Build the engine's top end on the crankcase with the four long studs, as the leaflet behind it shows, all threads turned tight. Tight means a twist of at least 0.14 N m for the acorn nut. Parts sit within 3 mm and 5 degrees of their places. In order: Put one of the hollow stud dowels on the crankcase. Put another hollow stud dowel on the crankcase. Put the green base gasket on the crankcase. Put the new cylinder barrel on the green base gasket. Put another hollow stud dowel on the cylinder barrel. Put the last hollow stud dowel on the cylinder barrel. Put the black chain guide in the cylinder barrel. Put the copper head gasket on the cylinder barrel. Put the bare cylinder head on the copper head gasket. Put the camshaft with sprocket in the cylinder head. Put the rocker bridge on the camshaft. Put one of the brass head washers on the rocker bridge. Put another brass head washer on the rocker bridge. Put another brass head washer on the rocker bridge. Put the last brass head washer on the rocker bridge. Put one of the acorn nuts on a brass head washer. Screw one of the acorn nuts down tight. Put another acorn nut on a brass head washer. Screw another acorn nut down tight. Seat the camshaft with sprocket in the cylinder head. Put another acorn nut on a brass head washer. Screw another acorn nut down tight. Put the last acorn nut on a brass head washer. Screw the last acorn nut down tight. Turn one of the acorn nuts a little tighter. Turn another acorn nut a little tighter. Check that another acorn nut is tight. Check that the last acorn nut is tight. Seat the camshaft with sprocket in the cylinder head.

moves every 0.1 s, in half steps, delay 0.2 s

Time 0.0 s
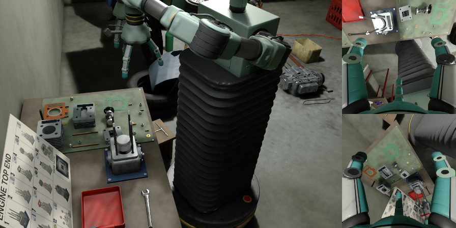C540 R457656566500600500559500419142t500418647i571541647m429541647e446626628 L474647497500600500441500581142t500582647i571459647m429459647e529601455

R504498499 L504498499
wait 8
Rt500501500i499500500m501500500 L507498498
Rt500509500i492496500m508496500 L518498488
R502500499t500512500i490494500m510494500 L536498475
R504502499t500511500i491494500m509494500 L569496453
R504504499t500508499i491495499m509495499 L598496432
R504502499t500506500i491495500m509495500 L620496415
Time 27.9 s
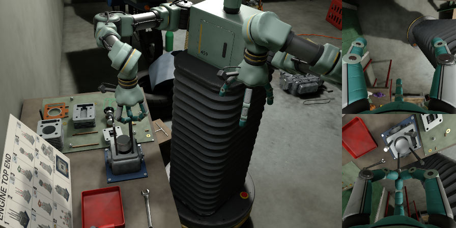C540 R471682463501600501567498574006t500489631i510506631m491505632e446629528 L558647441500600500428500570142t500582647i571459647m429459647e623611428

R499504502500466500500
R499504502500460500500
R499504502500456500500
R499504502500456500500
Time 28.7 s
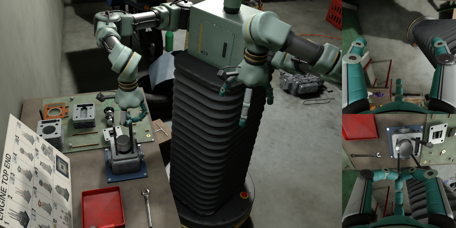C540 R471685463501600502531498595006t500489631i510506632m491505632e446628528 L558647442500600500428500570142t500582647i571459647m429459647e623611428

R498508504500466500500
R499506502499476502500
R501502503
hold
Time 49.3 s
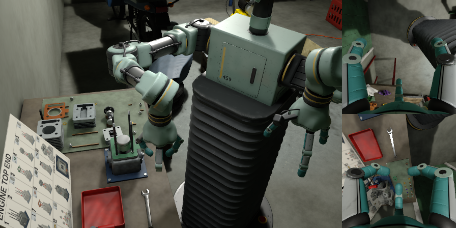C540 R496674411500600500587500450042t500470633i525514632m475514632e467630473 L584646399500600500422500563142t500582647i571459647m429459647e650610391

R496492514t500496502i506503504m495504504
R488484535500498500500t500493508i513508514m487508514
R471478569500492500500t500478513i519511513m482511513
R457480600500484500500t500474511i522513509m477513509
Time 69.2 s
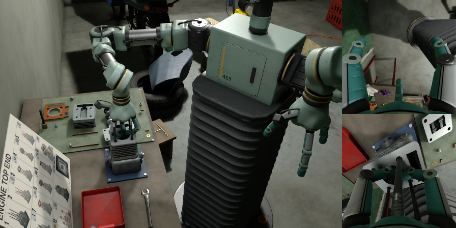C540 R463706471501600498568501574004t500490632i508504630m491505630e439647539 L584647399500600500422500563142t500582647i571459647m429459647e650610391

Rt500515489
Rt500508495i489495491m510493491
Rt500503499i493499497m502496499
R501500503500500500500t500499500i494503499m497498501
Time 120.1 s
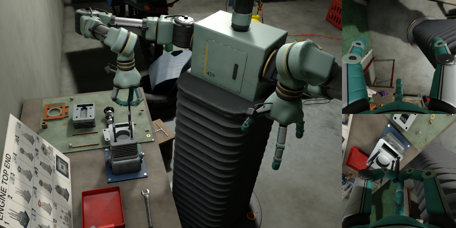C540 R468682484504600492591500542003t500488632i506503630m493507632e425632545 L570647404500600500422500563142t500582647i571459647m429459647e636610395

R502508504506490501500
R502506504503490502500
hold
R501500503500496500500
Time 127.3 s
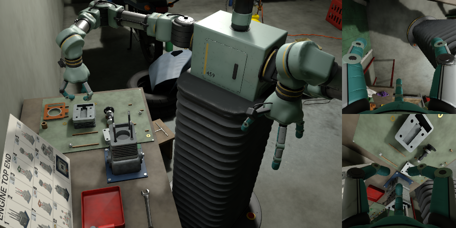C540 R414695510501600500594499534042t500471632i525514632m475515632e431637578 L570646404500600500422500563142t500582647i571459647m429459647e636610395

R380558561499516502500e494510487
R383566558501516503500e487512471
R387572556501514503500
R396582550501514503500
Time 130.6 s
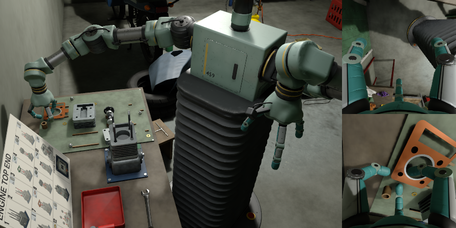C540 R367742532500600500599500514042t500471632i525514632m475515632e428656559 L570646404500600500422500563142t500582647i571459647m429459647e636610395

Rt500503500i496498500m504498500
Rt500502500i496498500m504498500
Rt500503500i496498500m504498500
Rt500503500i501500500m499500500
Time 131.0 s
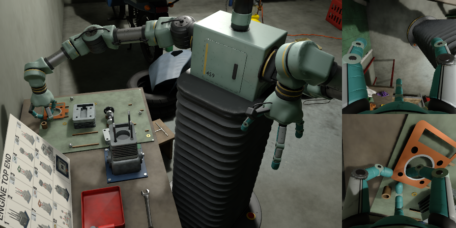C540 R367742532500600500599500514031t500477632i520512632m479512632e428656559 L570646404500600500422500563142t500582647i571459647m429459647e636610395

Rt500499500i499499500m501500500
Rt500500499i497497498m503498498
Rt500501498i495497497m505497497
Rt500503498i494497497m505497497
Rm505498498
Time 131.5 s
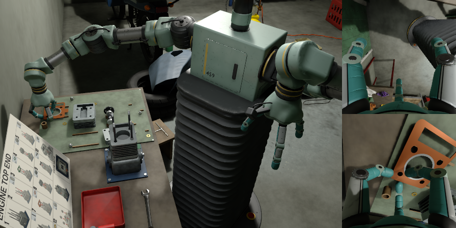C540 R367742532500600500599500514028t500478633i519511633m481511632e428656559 L570646404500600500422500563142t500582647i571459647m429459647e636610395

Ri495497498
hold
Rm504498498
hold
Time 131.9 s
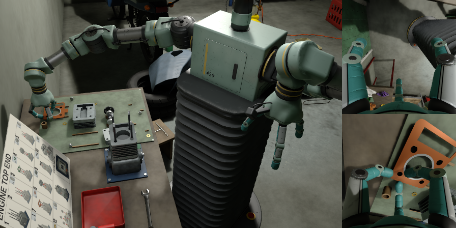C540 R367742532500600500599500514027t500478632i518510632m482510632e428656559 L570646404500600500422500563142t500582647i571459647m429459647e636610395

R504494500
R504480500
R505460499
R515428490
R528400480
R548386463
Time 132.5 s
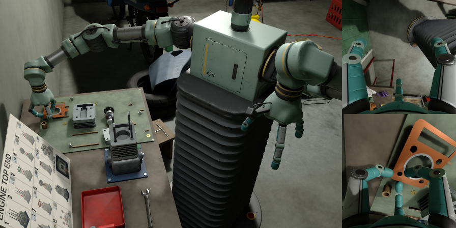C540 R368739532500600500599500514027t500478632i518510633m482510632e428654560 L569646404500600500422500563142t500582647i571459647m429459647e636610395

R565386450i495497497
R579396438
R585404432t500503499
R591412426
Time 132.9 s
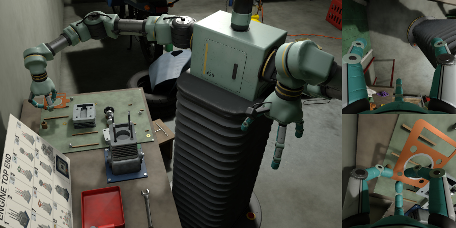C540 R375721526500600500599500514027t500478632i518510633m482510632e429644569 L570646404500600500422500563142t500582647i571459647m429459647e636610396

R593416423m504497498
R596422422
R598428421e492470470
R599432420e488474458
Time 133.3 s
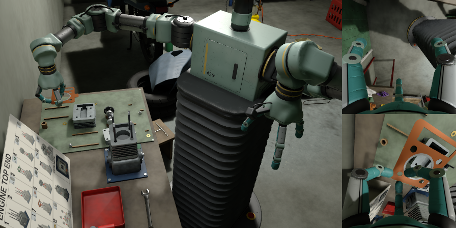C540 R390705513499600500599501514027t500478632i518510633m482510632e429639572 L570646404500600500422500563142t500582647i571459647m429459647e636610395

R602436419e487476448
R603438417e486478438
R603442417e487474432
R604446415
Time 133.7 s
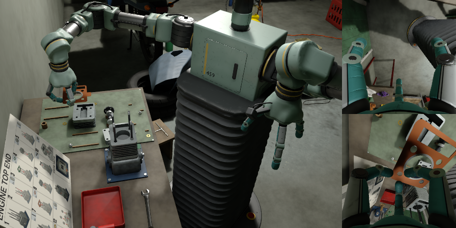C540 R408692499499600500599501514027t500478632i518510633m482510633e428634566 L570646404500600500422500563142t500582647i571459647m429459647e636610395

R605450414
R607454415
R607458415
R607468415
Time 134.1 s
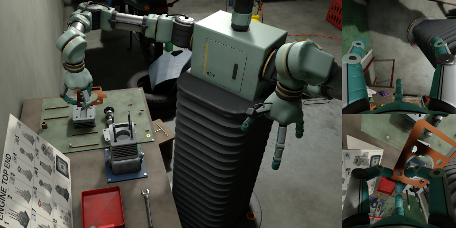C540 R427683483499600500599501514027t500478632i518510633m482510633e426630553 L570647404500600500422500563142t500582647i571459647m429459647e636610395

R604478415
R594494425
R575510440i496496497
R548522463
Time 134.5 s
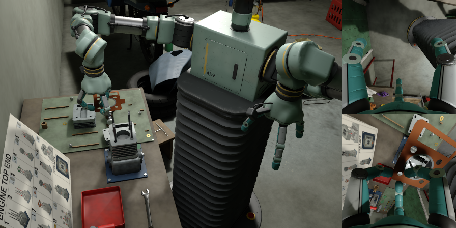C540 R446677467499600501599500514027t500478632i518510633m482510633e426626534 L570647404500600500422500563142t500582647i571459647m429459647e636610395

R524526484
R505518499
hold
R500502504
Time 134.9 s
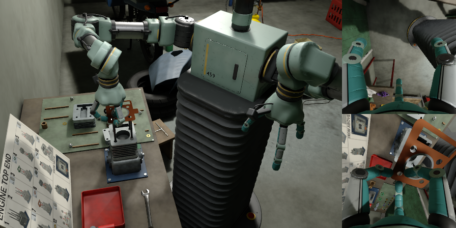C540 R456680458500600501599500514027t500478633i518510633m482510632e428629522 L570647403500600500422500563142t500582647i571459647m429459647e636610396

hold
hold
hold
R501496503
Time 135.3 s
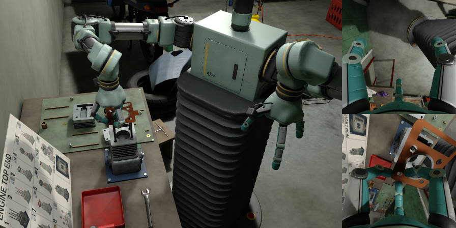C540 R456682458500600500599500514027t500478633i518510633m482510632e428630522 L570646404500600500422500563142t500582647i571459647m429459647e636610396

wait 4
R498498503
hold
hold
R500498504
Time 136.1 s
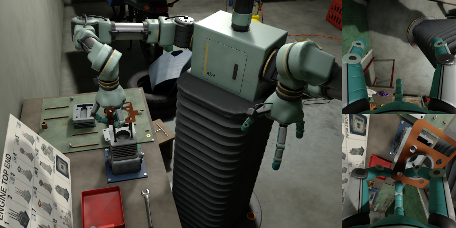C540 R456681458500600500599500514027t500478633i518510633m482510632e428630522 L570647404500600500422500563142t500582647i571459647m429459647e636610396

hold
hold
R503504502502502501500
R506512501503502499500
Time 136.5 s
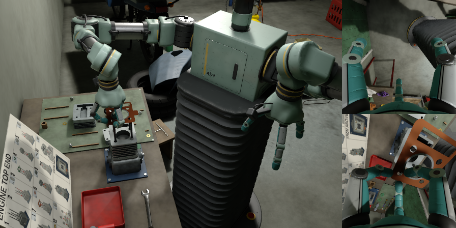C540 R456682459500600500599500514027t500478633i518510633m482510632e427630522 L570647404500600500422500563142t500582647i571459647m429459647e636610395

R506518501503502499500
R504522500
R502530501
R501542503
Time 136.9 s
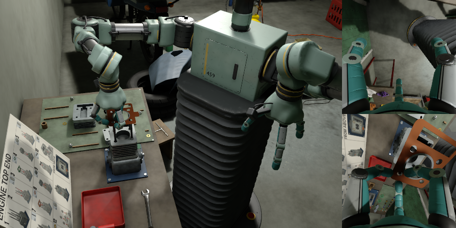C540 R457684459500600502599500513027t500478633i518510633m482510632e428631522 L570647404500600500422500563142t500582647i571459647m429459647e636610396

R501554503
R501564503
R501558503
R501544503
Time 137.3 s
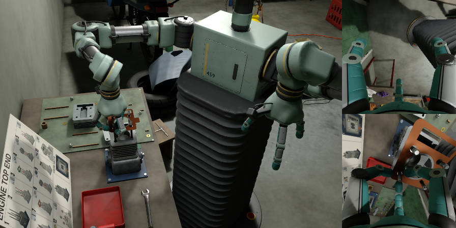C540 R457691458500600502599500513027t500478633i518510633m482510632e427636521 L570647404500600500422500563142t500582647i571459647m429459647e636610396

R501522503
hold
hold
hold
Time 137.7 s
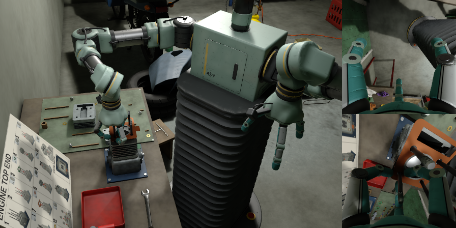C540 R457700458500600502599500513027t500478633i518510633m482510632e427641521 L570647404500600500422500563142t500582647i571459647m429459647e636610396

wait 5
R501500503
R502504501
R502508501
R502508501
R501510503
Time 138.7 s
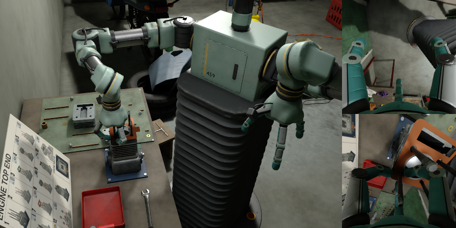C540 R457701458500600502599500513027t500478633i518510633m482510632e427642522 L570647404500600500422500563142t500582647i571459647m429459647e636610396

R501510503i496496496m503497498
R501512503
R501510503
R501506503
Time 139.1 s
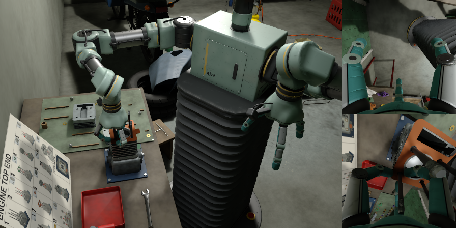C540 R457703458500600502599500513027t500478633i518510633m482510632e427643521 L570647404500600500422500563142t500582647i571459647m429459647e636610396

hold
hold
Rt500503499i495498498m505499498
hold
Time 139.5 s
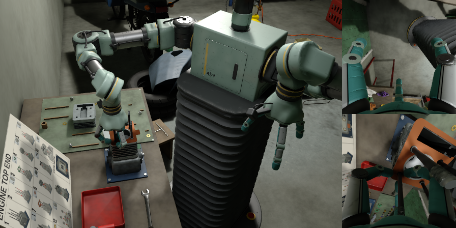C540 R457705458500600502599500513025t500478632i518509632m482509632e427644521 L570647404500600500422500563142t500582647i571459647m429459647e636610396

hold
Rt500501499i497499499m502499499
R501494503t500499500i500500499m500499500
R501482503t500498500i501500500m499500500
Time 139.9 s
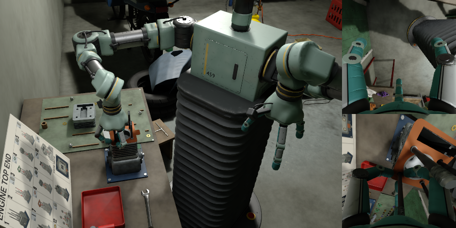C540 R457705458500600502599500513025t500479632i518509632m482509632e427644521 L570647404500600500422500563142t500582647i571459647m429459647e636610396

R502464501t500496500i503501500m497501500
R502434501497500501500t500495500i504502500m496503500
R501408503t500491501i508505499m492505500
R497388505t500490505i516510508m486509508
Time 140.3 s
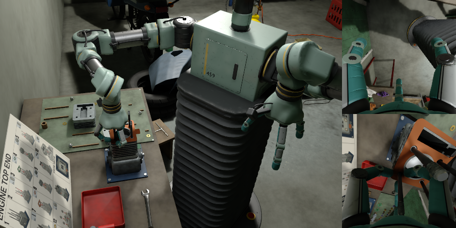C540 R457702458500600502599500513027t500477632i519510633m482509632e427642521 L570647404500600500422500563142t500582647i571459647m429459647e636610396

R488386512t500484513i522514514m482512514
R461412530498496499500t500476513i522514513m477514513
R433444551498492499500t500471509i522513507m476515507
R414478570500486500500t500473503i520512502m477513502
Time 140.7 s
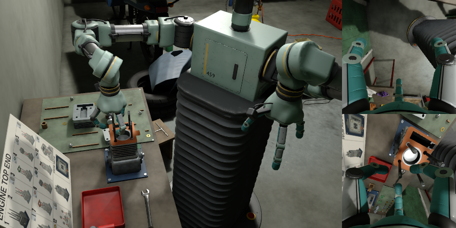C540 R456684459500600500599500513058t500465638i534519640m468517640e427632523 L570647404500600500422500563142t500582647i571459647m429459647e636610396

R410496581500484500500t500482500
R414508586500482500500
R419516589500480500500t500497499
R427522591502480501500m499501500
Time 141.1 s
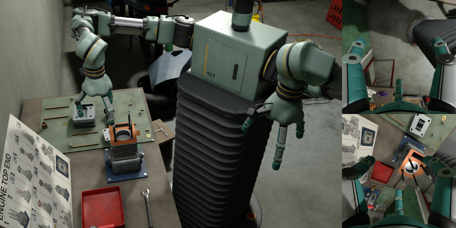C540 R442678469500600500598500520120t500432647i559534647m441533647e426627538 L570647404500600500422500563142t500582647i571459647m429459647e636610395

R432528594502478501500
R437532598500478500500
R442538598500478500500
R448544599500478500500
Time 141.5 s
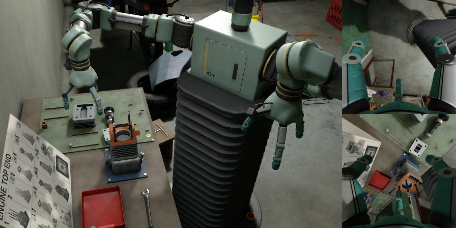C540 R428682486500600500595500532126t500429647i561536647m438535647e426629556 L570646404500600500422500563142t500582647i571459647m429459647e636610395

R454548601501478503500
R459552599499478502500
R465556598500478500500
R471564595500478500500
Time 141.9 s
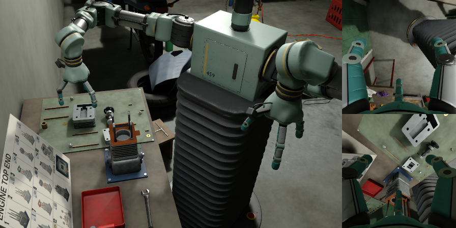C540 R418690504501600500589500545126t500429647i561536647m438535647e430634573 L570646404500600500422500563142t500582647i571459647m429459647e636610395

R478572592502480501500
R485582584501482503500
R489586573499484502500
R496584554500488500500
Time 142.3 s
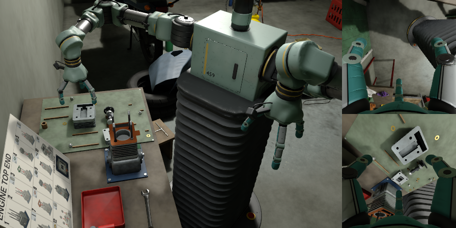C540 R412702521501600500582500557126t500429647i561536647m438535647e436638587 L570646404500600500422500563142t500582647i571459647m429459647e636610395

R498576534500492500500
R501558517
R500538507
R503518502
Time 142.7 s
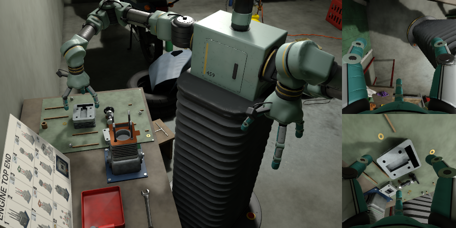C540 R410718532501600500577500564126t500429646i561536647m438535647e439641593 L570646404500600500422500563142t500582647i571459647m429459647e636610395

R503506499
hold
hold
hold
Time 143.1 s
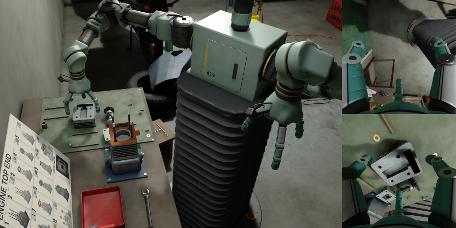C540 R410723533500600500577500564126t500429646i561536647m438535647e439641593 L570646404500600500422500563142t500582647i571459647m429459647e636610395

hold
hold
R503496499
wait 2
R503508499
R504522498
R503536499
R501540498
